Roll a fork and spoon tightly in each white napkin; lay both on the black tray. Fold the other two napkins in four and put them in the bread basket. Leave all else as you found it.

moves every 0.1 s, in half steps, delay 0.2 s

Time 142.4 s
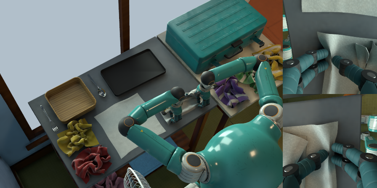C558 R593916498501600498552498415004t500489645i512511647m488509647e662860525 L554916473501600498448502585004t500512645i512490647m488491647e495852428

R500504498t500504500i500495500 Lt500495500i500505500m500506499
Rt500499500i500495500m500495500 L500506500t500495500i500506500
Rt500504498i500497498m500496498 Lt500498499i500502499m500503499
Rt500510495i500492496m500491495 L500506500t500491496i500507496m500509496
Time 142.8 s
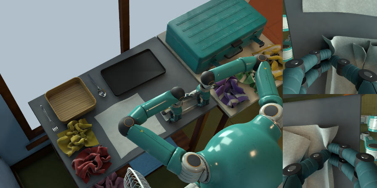C558 R593916498501600498552498415000t500492646i512505647m488505648e662860525 L554916473501600498448502585000t500508646i512494647m488495648e495852427

Rt500516492i500488494m500487493 Lt500485493i500512494m500515494
Rt500517492i500487494m500486493 Lt500482491i500514493m500517492
R502506500
hold
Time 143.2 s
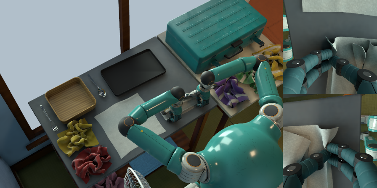C558 R593916498501600498552498415000t500493645i512504647m488503647e662860525 L554916473501600498448503585000t500507646i512496647m488496648e495852428

L498504500
hold
L498506500
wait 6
R500500500 L498500500
R498492502 L496494502500500502500
R494484502502500500500 L494484504
R492480503 L494478504
R492478503 L494478504502500502500
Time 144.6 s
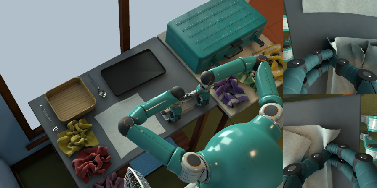C558 R593916498501600497552497415000t500493645i512504647m488503647e661859525 L554916473501600498448503585000t500507646i512496647m488496648e495852428

R492478505502500500500 L494480506
R493480508 L493480508
R493482510 L493480510502500500500
R493480512 L493480512
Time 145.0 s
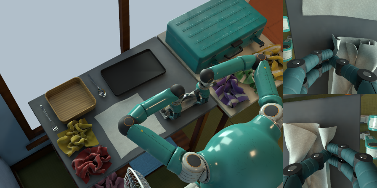C558 R591911499501600499552499415000t500493645i512504647m488503647e660857525 L553911474500600499448501585000t500507646i512496647m488496648e495849427

R493480512 L493482512
R493484513 L493482512
R491484513 L491482513
R491484515 L491484515
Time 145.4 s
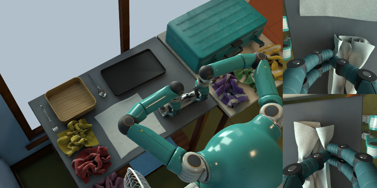C558 R590907501501600499552499415000t500493645i512504647m488503647e659855525 L551907477500600500448500585000t500507646i512496647m488496648e495847427

R491484515 L491484515
R491482513 L491484513
R491482513 L491484513
R493484513 L493482513
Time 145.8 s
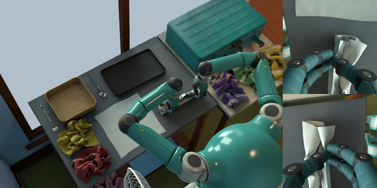C558 R588903504501600499552499415000t500493645i512504647m488503647e658853525 L549903480500600500448500586000t500507646i512496647m488496648e496846428

R493484513 L493482513
R491484515 L491484513
R491484515 L491484515
R491484513 L491482515
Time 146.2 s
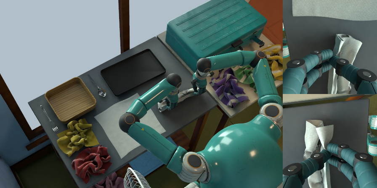C558 R586900507501600499552499415000t500493645i512504647m488503647e657852525 L548900483500600499448500586000t500507646i512496647m488496648e496844428

R493482513 L491482513
R493482513 L493482512
R491482511 L493482512
R493482512 L493482512
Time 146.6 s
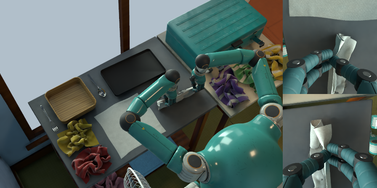C558 R584896510501600499552499415000t500493645i512504647m488503647e655850525 L545896486500600499448500586000t500507646i512496647m488496648e497843429

R493482512 L493482512
R493480513 L493482512
R493480512 L493482512
R493480512 L493480512
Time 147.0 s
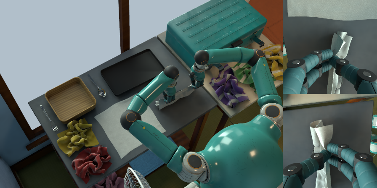C558 R583892513501600499552499415000t500493645i512504647m488503647e654848525 L544892488500600500448500586000t500507646i512496647m488496648e498841430

R493482510502500500500 L493480512
R495484508 L493484508
R496488506 L496488506
hold
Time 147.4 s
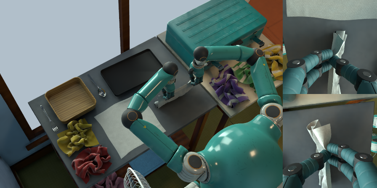C558 R581888515501600499552499415000t500493645i512504647m488503647e652846525 L543888491500600500448500586000t500507646i512496647m488496648e499839431

hold
hold
hold
hold
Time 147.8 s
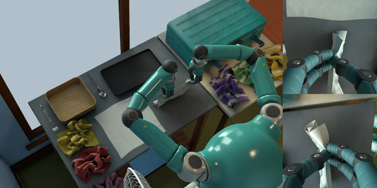C558 R580886516501600500552500415000t500493645i512504647m488503647e651846524 L542886492500600499448500586000t500507646i512496647m488496648e500838431

hold
hold
hold
hold
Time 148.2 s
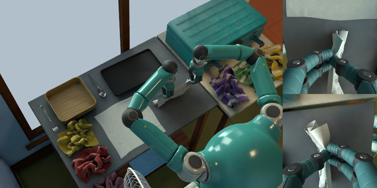C558 R580886516501600500552500415000t500493645i512504647m488503647e651846524 L542886492500600500448500586000t500507646i512496647m488496648e500838431

hold
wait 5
R500496502 L500494502
R500490504 L498490502
R498484504e502480498 L498484502
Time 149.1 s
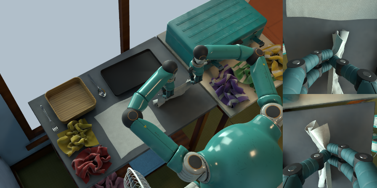C558 R580886516501600500552500415000t500493645i512504647m488503647e651846524 L542886492500600500448500586000t500507646i512496647m488496648e500838431

R498482502e504476498 L498482504
R498480504e502474496 L498480504e506486502
R498480504e500476498 L498480504
R496478504 L498478506
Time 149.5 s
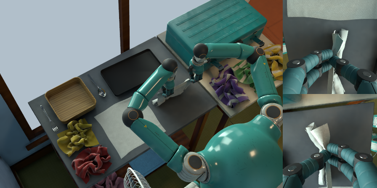C558 R580884517500600500552500414000t500493645i512504647m488503647e651842524 L542884492500600500448500585000t500507646i512496647m488496648e500838432

R498486504 L498486504
R498480504 L498480504
R498480504 L498480504
R498480504 L498480504
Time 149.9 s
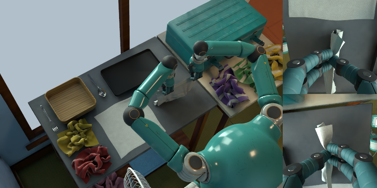C558 R580880517501600500552499415000t500493645i512504647m488503647e651839523 L541880493500600499448500585000t500507646i512496647m488496648e501835432

R498482504e502482496 L498482504
R498482506e502472494 L500482504
R498480506e500474494 L500482504
R498484502 L498484502
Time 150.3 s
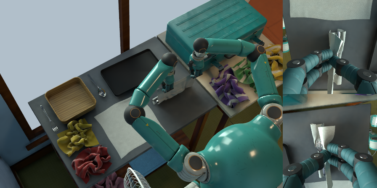C558 R579876518500600500552500415000t500493645i512504647m488503647e650836523 L541875494500600500448500585000t500507646i512496647m488496648e502833432

R498490502500500502500 L498488502
hold
hold
hold
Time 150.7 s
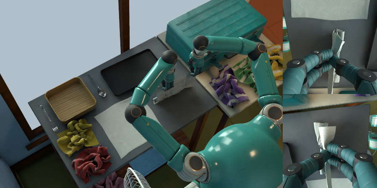C558 R578872519500600500552500415000t500493645i512504647m488503647e650833522 L540872495500600500448500586000t500507646i512496647m488496648e503831433

R500498500
hold
hold
hold
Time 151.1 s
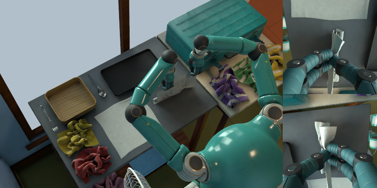C558 R578872519500600500552500415000t500493645i512504647m488503647e650833522 L540872495499600500448500586000t500507646i512496647m488496648e503831433

hold
hold
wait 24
R498500506 L496500506
R493500512 L491500511
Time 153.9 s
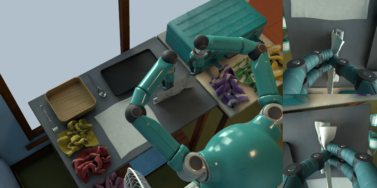C558 R578872519500600500552500415000t500493645i512504647m488503647e650832522 L540872495499600500448500586000t500507646i512496647m488496648e503831433

R489502517 L489500517
R486502523 L486500521
R486500525 L486500523
R486500523 L486502523502500500500
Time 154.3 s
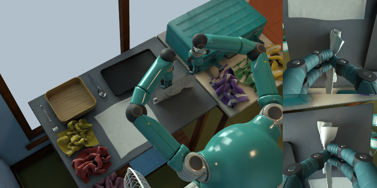C558 R577872522500600499552500415000t500493645i512504647m488503647e649833522 L538872498500600499448500585000t500507646i512496647m488496648e504831434

R486500523 L486502523
R486500523 L484500523
R486500523502502498500 L486500523
R486500523 L486500523
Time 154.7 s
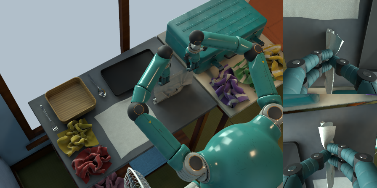C558 R574872527500600499552500415000t500493645i512504647m488503647e645833521 L535872503500600500448500585000t500507646i512496647m488496648e506832436

R488500519 L488500519
R493500513 L493500513
R495500508 L496500506
R498500502
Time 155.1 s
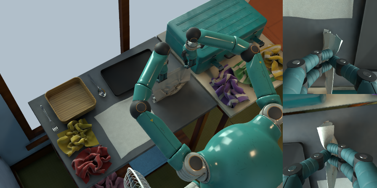C558 R571872531501600500551500414000t500493645i512504647m488503647e641833521 L533872507500600500448500585000t500507646i512496647m488496648e508832438

hold
hold
L500500500500500498500
hold
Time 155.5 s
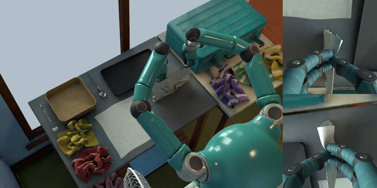C558 R571872532501600500551500414000t500493645i512504647m488503647e641833520 L532872508500600500448500585000t500507646i512496647m488496648e509832439

hold
hold
R507506490 L507504490
R512512481 L512512481
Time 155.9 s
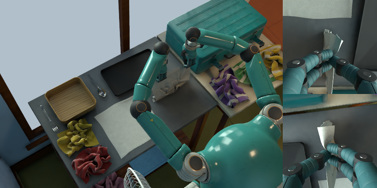C558 R571872532501600500551500414000t500493645i512504647m488503647e641833520 L532873508500600500448500585000t500507646i512496647m488496648e508832439

R516518471500498502500 L516518473
R521522467e529506508 L521522467
R523524466e530504506 L523524466
R521524464498500500500e524508506 L523524466
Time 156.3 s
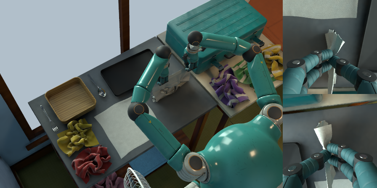C558 R573875527500600500552501415000t500493645i512504647m488503647e644835521 L535875503500600500448500585000t500507646i512496647m488496648e506833437

R523526464e524512506 L521526464
R521520464 L523520466
R523526464 L523528464
R521524465 L521524465
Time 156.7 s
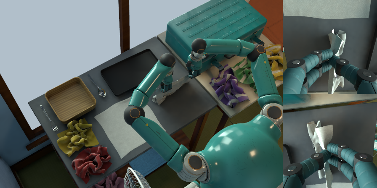C558 R578881520500600500552500415000t500493645i512504647m488503647e650836523 L540880495500600501448499585000t500507646i512496647m488497648e502835433

R523526466 L521524465
R523526466 L521526465
R521528467 L521528467
R518530469 L519530467
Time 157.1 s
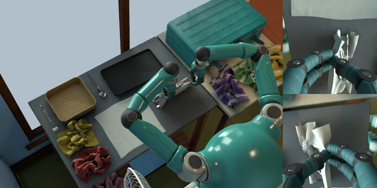C558 R583886512500600500552500415000t500493645i512504647m488503647e654839524 L545886488500600501448500585000t500507646i512496647m488497648e499838430

R518530469 L518532469
R519532467e512504501 L518534469
R518534469e512506501 L518534469
R518534471 L518536471
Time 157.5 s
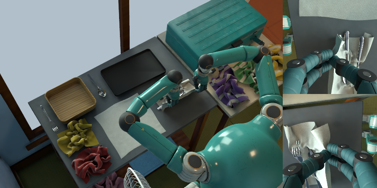C558 R587893505500600500552500415000t500493645i512504647m488503647e658841524 L549892481500600501448500585000t500507646i512496647m488497648e496840428

R518538473 L516536473
R516538473 L516538475
R514538475 L514538475
R514540477 L514540477
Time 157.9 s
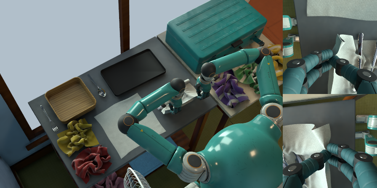C558 R591900499500600500552500415000t500493645i512504647m488503647e660844525 L553900475501600500448500585000t500507646i512496647m488497648e495844426

R514540479 L514540479e496514498
R514540479 L514540479
R509534483 L509534485
R505524488 L507524488
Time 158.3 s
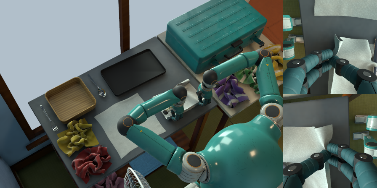C558 R594909494500600500552500415000t500493645i512504647m488503647e661848525 L556909470501600500448500585000t500507646i512496647m488497648e494848426

R502512494 L504514494
R502504498
L500500500
hold
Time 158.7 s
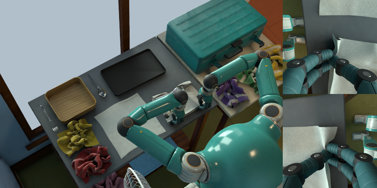C558 R595913492500600500552500415000t500493645i512504647m488503647e661851525 L557913468501600500448500585000t500507646i512496647m488497648e494850426

hold
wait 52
R502506500t500513493i500490494m500489494 L500506498t500485492i500511494m500513493
R502512498t500500497i500503498m500503498 L502510496t500497496i500500498m500501497
R502512496t500483500i500520500m500520500 L502510496t500511499i500486500m500487499
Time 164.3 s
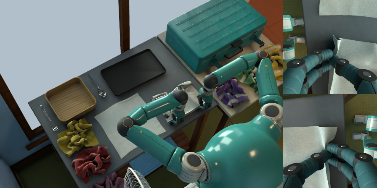C558 R595913492500600500552500415000t500493645i512504647m488503647e661851525 L557913468501600500448500585000t500507646i512496647m488497647e494851426

R502506496t500475501i500525501m500524500 L502506496t500517500i500481500m500481499
R502502498t500476502i500525501m500525501 L502504496t500519501i500480501m500479500
R500502498t500487501i500514500m500515500 Lt500511501i500489500m500488500
R500500498m500507500 L500500498t500503500i500496500
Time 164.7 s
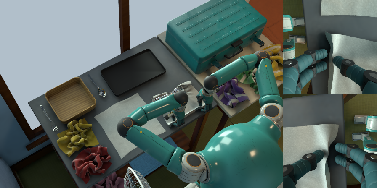C558 R595915491500600500552500415027t500477645i512521647m488520647e661852525 L557915467501600500448500585016t500518645i512484646m488485646e494852426

R502500498t500499500 L500500498
R502500498 Lt500499500
R500498498 L500498498m500501500
R498490500 L500492500
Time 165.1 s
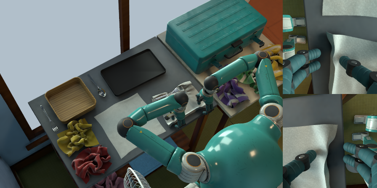C558 R596915491500600500552500415045t500468646i512531646m488530647e661853525 L557915466501600500448500585031t500525645i512477646m488476646e494852426

R498482504 L498482502
R497470508e504478500 L496470506
R495462510e504472500 L493460508
R493460512 L491460509
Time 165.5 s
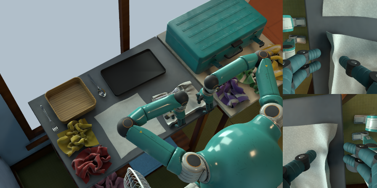C558 R596913491500600500552500415045t500468646i512531646m488530647e661852525 L557912467501600500448500585030t500524645i512477646m488477646e494851426

R491464513 L489464511
R489470515 L489470513
R489476517 L487474517
R484478523 L482478521
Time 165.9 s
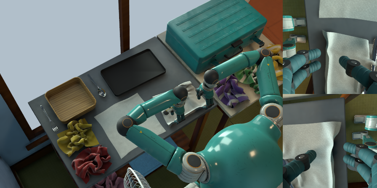C558 R594904494500600500552500415045t500468646i512531646m488530647e661846525 L555904469501600500448500585030t500524645i512477646m488477646e494847425

R480480527 L480480527
R476482530 L477482532
R473482532 L475482536e506484504
R471482536 L471482538e506484504
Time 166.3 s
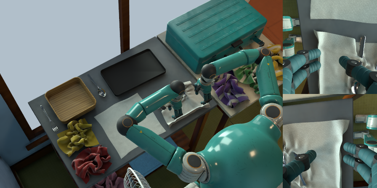C558 R590900499500600500552500415045t500468646i512531646m488530647e660845525 L551900474501600500448500585030t500524645i512477646m488477646e494844425

R469484540 L469484542
R467488544 L466488548
R462488547 L464488553500502502500
R460492551 L462490553
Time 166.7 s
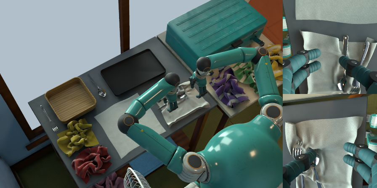C558 R584896507500600499552499415045t500468646i512531646m488530647e656844525 L545896482501600500448501585030t500524645i512477646m488477646e495842426

R462494547 L464494551
R478496530 L475496532
L491500511
R500500500
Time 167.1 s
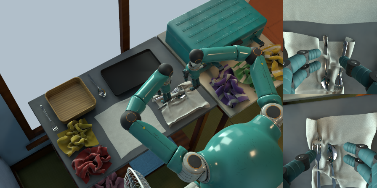C558 R576895517500600499552499415045t500468646i512531646m488530647e650844524 L537894494500600499449501586030t500524645i512477646m488477646e498842430

hold
Rt500504500i500496500m500496500 Lt500496500i500504500m500503500
R502506504t500505500i500495500m500495500 L502504502m500504500
R504510506t500505500m500495500e506498500 L504510504t500496500i500504500
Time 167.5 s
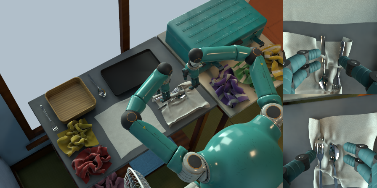C558 R576895518500600500552500415045t500468646i512531646m488530647e649844524 L537894494500600500449500586030t500524645i512477646m488477646e498842430

R505516510t500505500i500495500m500495500 L504516506498498498500t500496500i500504500m500504500
R507518513t500505500i500496500m500495500 L503520508t500496500i500504500m500504500
R509524513498502498500t500505500i500496500m500495500 L503524508t500496500i500504500
R507522511t500505500i500496500m500495500 L503522508t500496500i500504500m500504500
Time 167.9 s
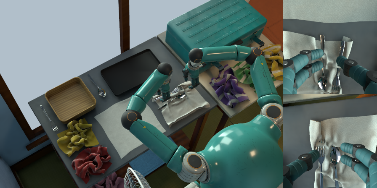C558 R577897519500600500552500415033t500474646i512525646m488525647e650844524 L537897495501600499448501585020t500519645i512482646m488482646e499843431

R507522511t500505500i500496500m500495500 L502522506498500500500t500496500i500504500m500504500
R507522511t500505500i500496500m500495500 L502522504t500496500i500504500
R505522508498500500500t500505500i500496500m500495500 L504522504t500496500i500504500m500504500
R506522506t500505500i500496500m500495500 L504522504t500499500i500501500m500501500
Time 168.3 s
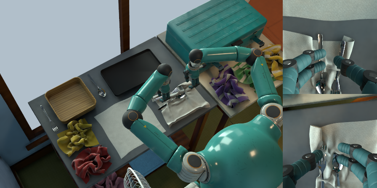C558 R578902522501600499551499414022t500480646i512521646m488519647e651847524 L538902497501600498448502585011t500514645i512486646m488486646e500846433

R504522504t500505500i500496500m500495500 L502524504t500494498i500505499m500504499
R504524504t500505500i500496500m500495500 L502524502t500499500i500501500m500501500
R504524502i500496500m500496500 L502524500498500498500t500494497i500505498m500504498
R506524502i500496500 L502524500t500502501i500500501m500501501
